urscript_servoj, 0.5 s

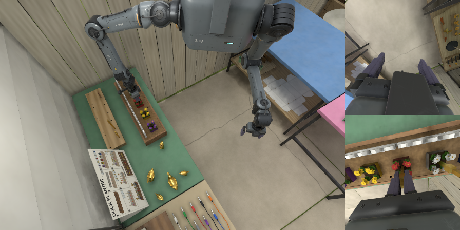R joints 31 81 -109 100 -14 -16 -32, 121 -488 936, -2 2 -100, -77 -64 0, 13. L joints -21 -4 13 108 -9 -87 -4, 300 300 978, 0 0 -100, 0 -100 0, 94. Torso joints 723. Base. Camera 809 -29 2117, -45 -13 -89, -18 98 -6
servoj([0.5472, 1.4170, -1.9097, 1.7504, -0.2392, -0.2813, -0.5667]) # right
rq_move(219) # right
servoj([-0.3607, -0.0778, 0.2272, 1.8814, -0.1647, -1.5103, -0.0751]) # left
rq_move(0) # left
set_torso([0.723])
set_base([0.000, 0.000, 0.0000])

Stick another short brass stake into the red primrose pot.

servoj([0.5595, 1.3929, -1.9365, 1.7227, -0.2232, -0.2724, -0.5608]) # right
rq_move(167) # right
servoj([-0.3604, -0.0780, 0.2282, 1.8801, -0.1650, -1.5093, -0.0758]) # left
